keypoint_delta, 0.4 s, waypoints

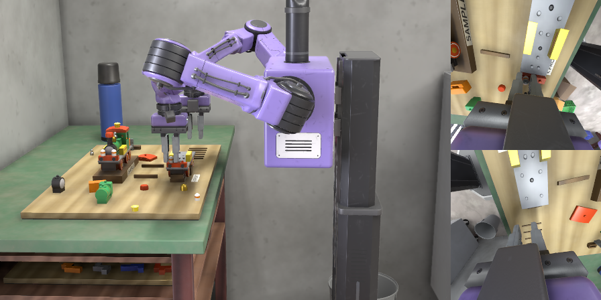R -100 421 1916, 0 100 0, -100 0 7, 23. L -158 440 1713, 0 100 0, 100 0 -7, 17. Base. Camera 526, 0 24 97, 100 2 0

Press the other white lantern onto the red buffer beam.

R500500500500500500500500500 L496472499499500500499500499 B500500500
